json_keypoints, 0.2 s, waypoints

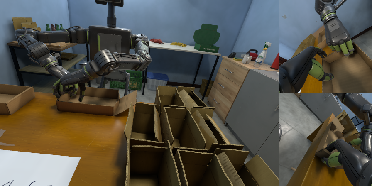R 523 -113 25, 17 6 -98, 4 100 7, 5, tips 15 40 124, 23 60 124, 6 60 126, -10 43 56, -22 41 51. L 611 -68 64, 3 -22 -97, -12 97 -23, 70, tips 16 -4 125, 24 -89 126, 6 -89 125, -10 -40 66, -21 -39 59. Base. Camera 1134 191 384, -89 5 -46, 0 99 11
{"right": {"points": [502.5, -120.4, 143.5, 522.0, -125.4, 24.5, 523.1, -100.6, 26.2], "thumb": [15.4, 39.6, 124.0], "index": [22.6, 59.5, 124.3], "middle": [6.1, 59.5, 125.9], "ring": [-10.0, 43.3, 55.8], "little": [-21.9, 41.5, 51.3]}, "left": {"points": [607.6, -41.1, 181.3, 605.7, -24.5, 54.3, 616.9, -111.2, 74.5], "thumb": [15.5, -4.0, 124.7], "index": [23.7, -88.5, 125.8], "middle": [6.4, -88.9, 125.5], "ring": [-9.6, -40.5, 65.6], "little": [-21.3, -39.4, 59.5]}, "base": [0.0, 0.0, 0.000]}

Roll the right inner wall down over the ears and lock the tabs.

{"right": {"points": [502.3, -120.3, 141.4, 521.7, -122.8, 22.6, 522.5, -102.8, 24.0], "thumb": [17.0, 51.0, 120.0], "index": [22.6, 56.4, 123.5], "middle": [5.5, 50.2, 122.0], "ring": [-10.1, 43.3, 56.3], "little": [-21.4, 41.5, 51.8]}, "left": {"points": [607.0, -41.2, 181.1, 605.1, -24.5, 54.0, 616.3, -111.3, 74.3], "thumb": [15.3, -3.9, 124.3], "index": [23.6, -88.7, 125.8], "middle": [6.4, -89.2, 125.4], "ring": [-9.7, -40.4, 64.9], "little": [-20.8, -39.1, 58.8]}, "base": [-0.1, 0.0, 0.000]}
